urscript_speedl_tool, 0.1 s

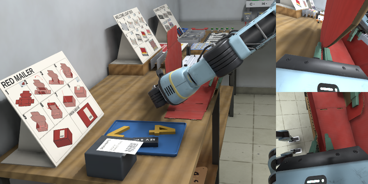R 302 497 1530, -44 79 -43, -89 -34 30, 20. L 115 487 1475, 30 19 93, 95 -1 -30, 7. Base. Camera 541, -2 31 95, 100 6 0

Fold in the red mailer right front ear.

speedl(in_tool([0.005, -0.001, -0.237, 0.00, 0.00, 0.00]), a=5) # right
rq_move(209) # right
speedl(in_tool([0.000, 0.000, 0.000, 0.00, 0.00, 0.00]), a=5) # left
rq_move(246) # left
set_base([0.000, 0.000, 0.00])
